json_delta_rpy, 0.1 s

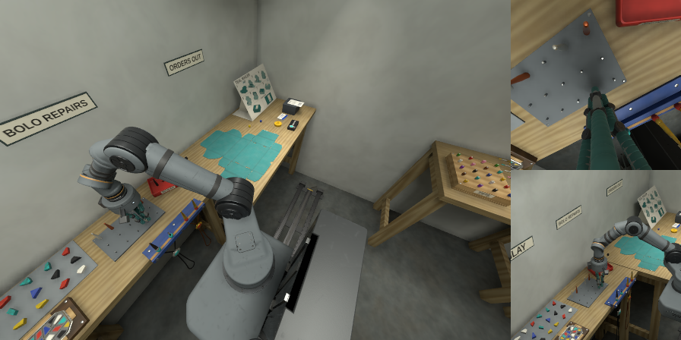R 569 56 885, 0 0 -100, 18 -98 0, 13. Base. Camera -20 101 1596, 33 -57 -75, -86 -50 0

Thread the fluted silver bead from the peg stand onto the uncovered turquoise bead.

{"arm": {"position": {"x": -15.1, "y": -0.5, "z": 13.7}, "grip": 0.08}}
